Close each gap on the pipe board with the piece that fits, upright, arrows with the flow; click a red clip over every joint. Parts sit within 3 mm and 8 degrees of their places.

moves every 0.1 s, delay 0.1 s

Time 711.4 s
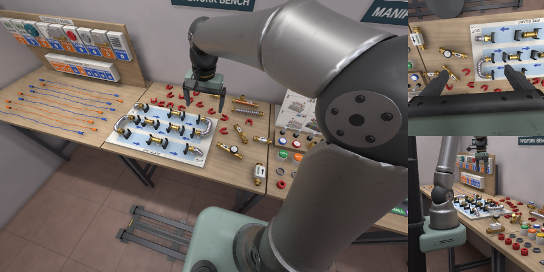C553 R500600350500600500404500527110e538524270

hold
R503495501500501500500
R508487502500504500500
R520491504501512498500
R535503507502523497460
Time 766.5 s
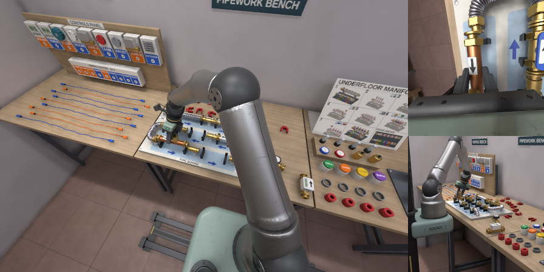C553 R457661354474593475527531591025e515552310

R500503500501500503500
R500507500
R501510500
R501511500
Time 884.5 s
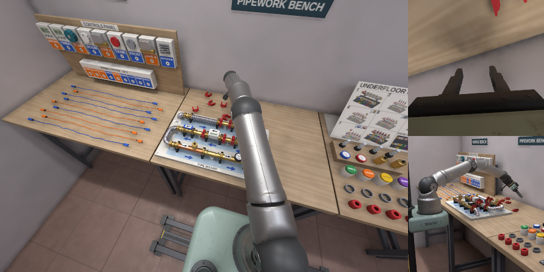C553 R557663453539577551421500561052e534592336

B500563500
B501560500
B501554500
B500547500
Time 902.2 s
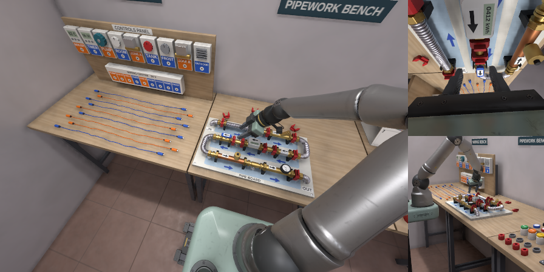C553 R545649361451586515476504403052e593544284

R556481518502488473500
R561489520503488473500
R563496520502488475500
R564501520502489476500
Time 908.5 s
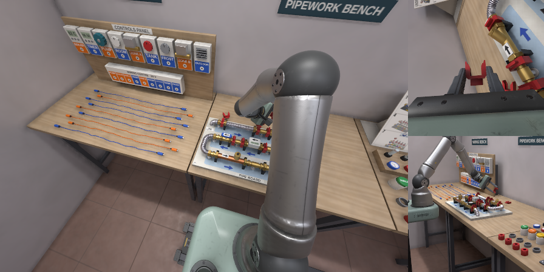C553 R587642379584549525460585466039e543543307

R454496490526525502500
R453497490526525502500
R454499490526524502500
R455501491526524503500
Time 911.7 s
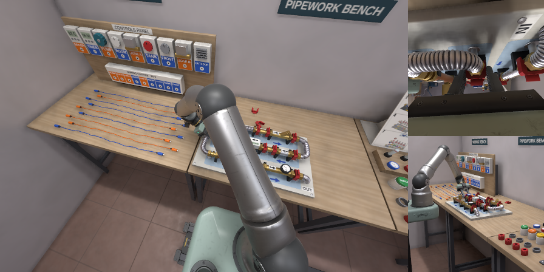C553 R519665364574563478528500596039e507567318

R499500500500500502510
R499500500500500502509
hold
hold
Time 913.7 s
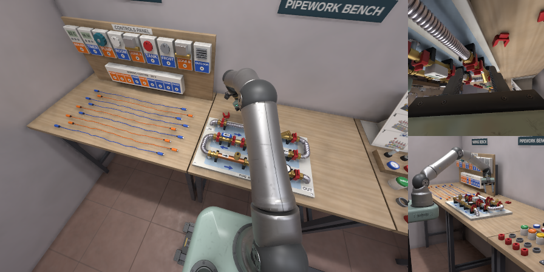C553 R568653389555573460559500581052e536571328

R541522520502509503500
R528517514502508502500
R514509507
R504504503
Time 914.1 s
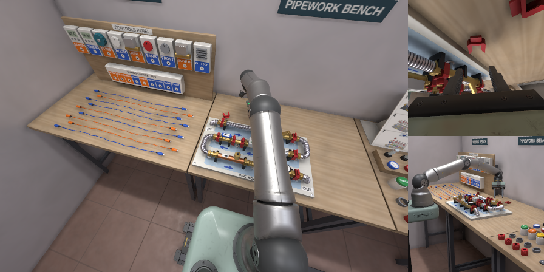C553 R584662396546576455570501572052e548590336

R500500500501500500500
hold
hold
R499513501
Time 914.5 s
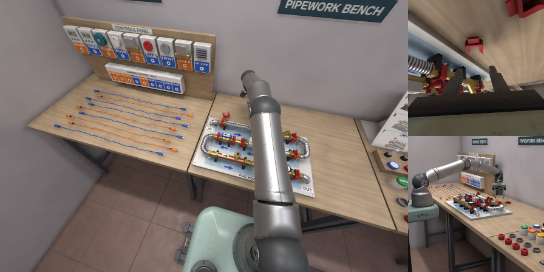C553 R584662397546577455570500572052e549591336

R499525501
R500529500
R500525500
R500520500
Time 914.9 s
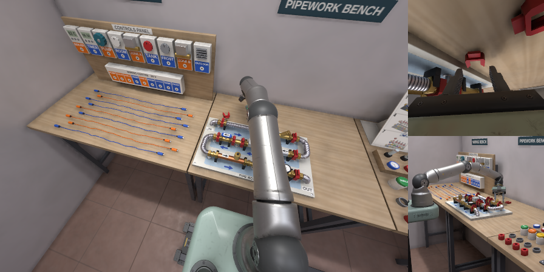C553 R584672397546577455570500572052e549597338

R500514500
hold
hold
R500500500500500500460
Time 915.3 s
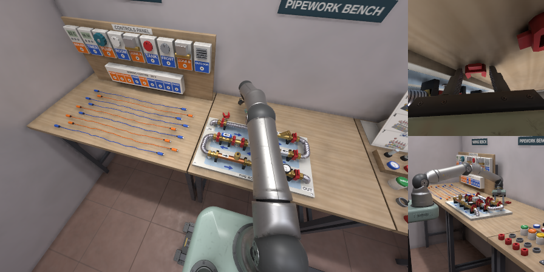C553 R584677397546577455570500572052e549601338

R500500500500500500460
R500500500500500500461
hold
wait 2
R500491500
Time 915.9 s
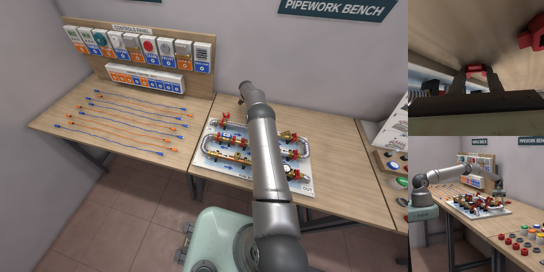C553 R584677397546577455570500572039e549601338

R500481500
R498471496501499502500
R496465491502499505500
R492461483506497511500e510433477
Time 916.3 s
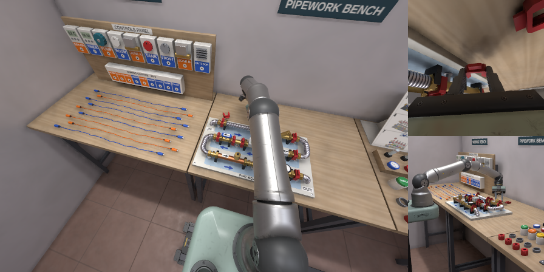C553 R583667395545578457569501573039e548593337

R489463475510495517500
R485465466513494522500
R481470458514494526500
R478476452515493528500
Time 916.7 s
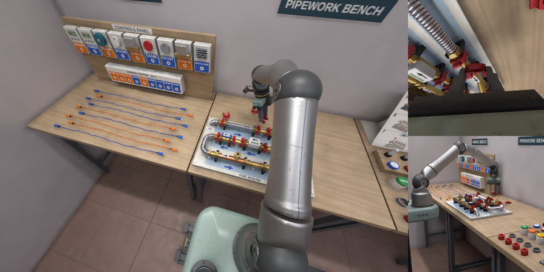C553 R578651383524594474562506579039e555560321

R476482448516493528500
R475488446515493527500
R476493447514493526500
R479499452513493524500e519480452
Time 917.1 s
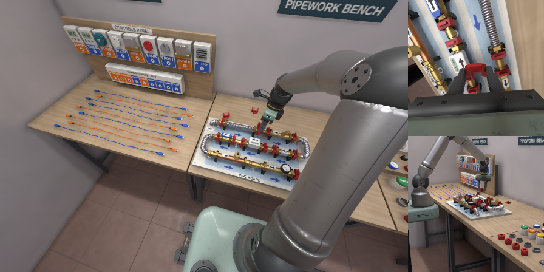C553 R567644360485599498549509587039e564535292

R481503457512494522500
R483506462511494521500
R484508465510494521500
R486511467511494521500
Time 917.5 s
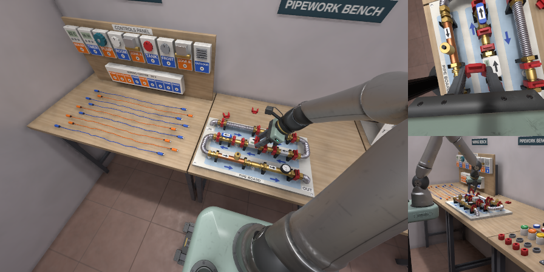C553 R559646341454588512537507592039e571529274

R487514470512495521500
R489515476510495519500
R492513483508496515500
R496508491505498508500
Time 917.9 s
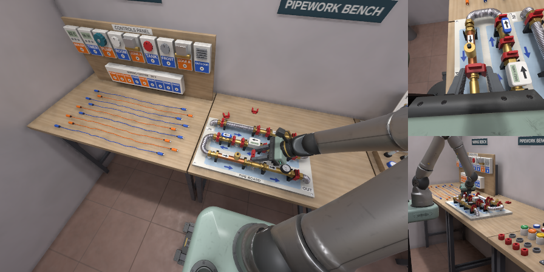C553 R554652329430568520529502596039e586534269

R499503497502499503500
hold
R500500500
R500501499
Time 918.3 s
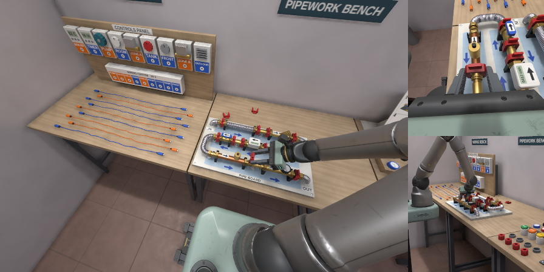C553 R553653327426564521528500596039e593538269

R500511500
R500522500
R501524500
R500519500500500499500e516515506
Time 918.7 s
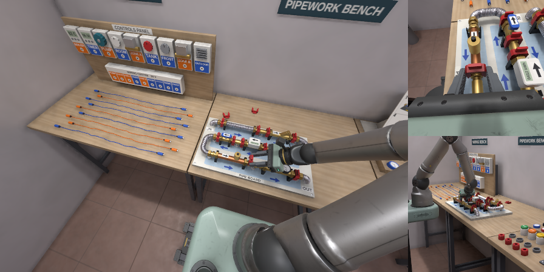C553 R553659327426564521528500596039e597541271

R500514500
R500511500
R500511500
R501513500
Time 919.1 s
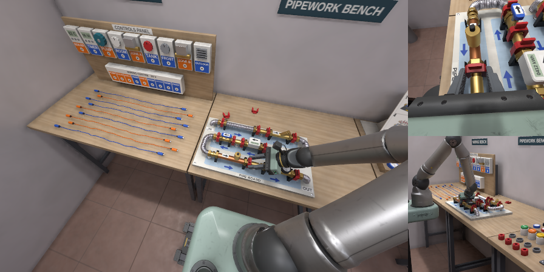C553 R553665327426564521528500596039e603547274

R501513500
hold
R502507500
R502502500
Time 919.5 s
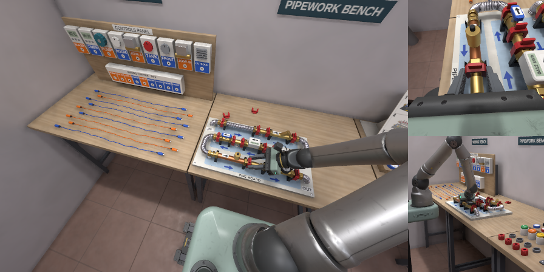C553 R553665328424561522527500596039e605549274

R502500500
hold
hold
R502500500499500498510
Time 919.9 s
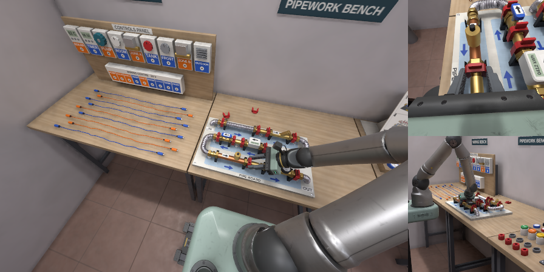C553 R553665327425563522528500596039e604547274

R502500500499500499509
R501500500500500499500
hold
hold
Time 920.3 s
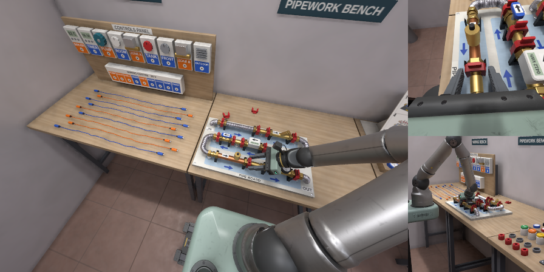C553 R553665327426564521528500596048e603547274

hold
R500492500
R500483500
R500475502500501500500
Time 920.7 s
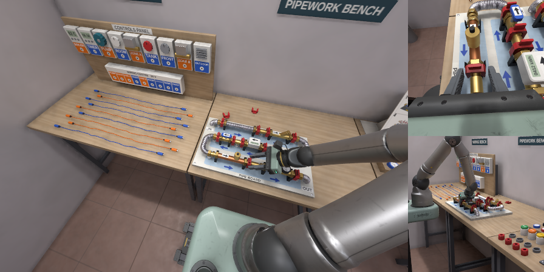C553 R553662327426564521528500596048e602545274

R501470506499503500504
R505469519499510499500
R510471534498518499500
R514478548497525499500
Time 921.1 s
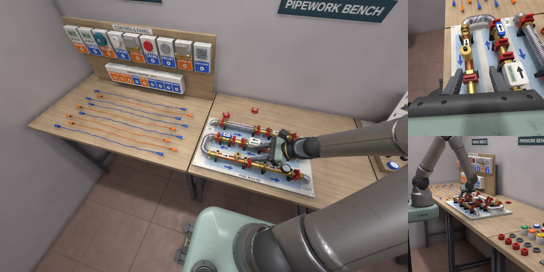C553 R555649334430565529538501592052e591536269

R517486557497530499500
R518494561498530499500e499502510
R518499562498528498500e504507517
R519504562497527498500e506511523
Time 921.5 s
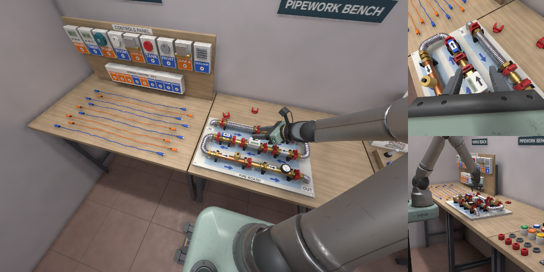C553 R562644359449568552573503568052e585533270

R519507561497526498500
R519510560498525498500
R518513560498524498500
R518516559497525498500
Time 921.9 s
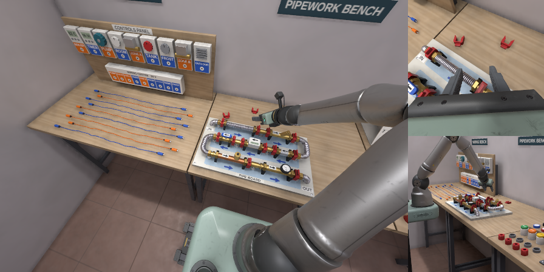C553 R570647386473572564594504535052e587539283

R517518558497526498500
R517521556497527498500e509538540
R518523553497528498500
R515522542498525498500
